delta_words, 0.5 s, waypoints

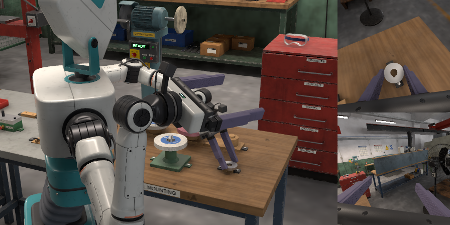R 145 360 994, 83 7 55, 51 28 -81, 128. L 214 834 1589, 38 86 -34, -66 0 -75, 56. Base. Camera 864, 0 37 93, 100 1 0

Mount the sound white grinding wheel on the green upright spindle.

L left 5 up 21 away 1 ccw 4 close 9 B500500500
